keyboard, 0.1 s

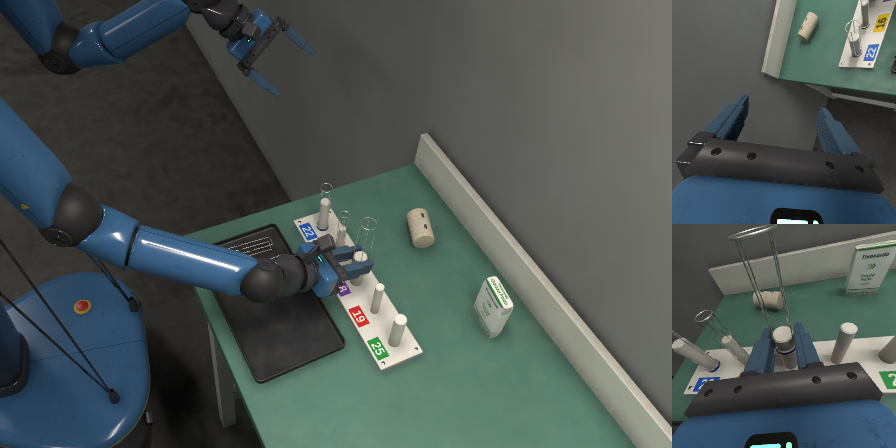R 127 993 751, 80 34 50, 53 0 -85, 30. L -23 799 1060, 75 66 -5, -62 68 -40, 94. Camera 1924, 6 76 64, 100 -8 0

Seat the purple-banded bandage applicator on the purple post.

R> f10 x5
